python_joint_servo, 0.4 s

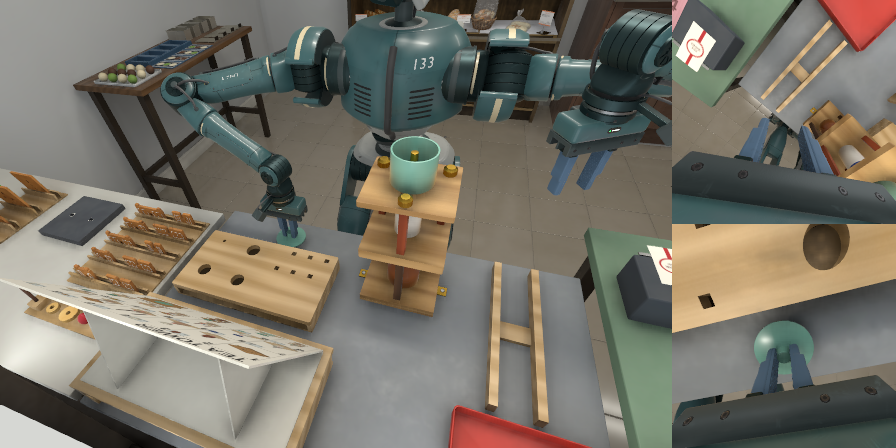R joints 85 65 -124 135 -121 66 79, 271 -243 749, 0 0 -100, -1 -100 0, 17. L joints 123 79 -94 123 -69 110 77, 318 335 1056, 0 0 -100, 49 -87 0, 41. Torso joints 339. Base. Camera 851 144 1418, -66 -28 -69, -32 94 -7
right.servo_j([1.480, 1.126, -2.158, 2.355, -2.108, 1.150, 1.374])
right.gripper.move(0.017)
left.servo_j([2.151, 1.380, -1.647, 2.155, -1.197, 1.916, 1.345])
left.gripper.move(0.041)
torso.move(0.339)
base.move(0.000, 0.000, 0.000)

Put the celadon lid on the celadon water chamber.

right.servo_j([1.512, 1.132, -2.132, 2.386, -2.064, 1.187, 1.375])
right.gripper.move(0.008)
left.servo_j([2.151, 1.381, -1.647, 2.155, -1.198, 1.916, 1.345])
